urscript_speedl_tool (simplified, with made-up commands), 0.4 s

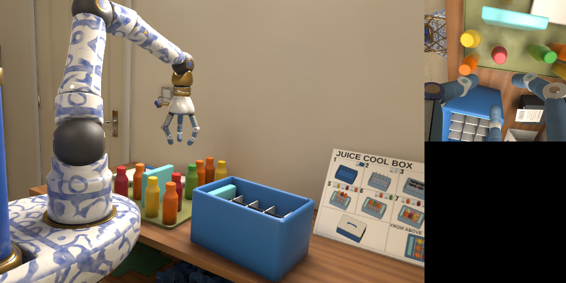R -95 226 1096, 1 100 0, 79 -1 61, 54, tips 0 -35 146, 30 17 147, -30 17 147. Base. Camera 493, 1 20 98, 100 -6 0

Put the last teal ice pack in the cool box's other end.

speedl(in_tool([0.070, -0.009, -0.007, 0.00, 0.00, 0.72]), a=5)
rq_move(158)
set_thumb([0.000, 0.000, 0.000])
set_index([0.000, 0.000, 0.000])
set_middle([0.000, 0.000, 0.000])
set_base([0.000, 0.000, 0.000])
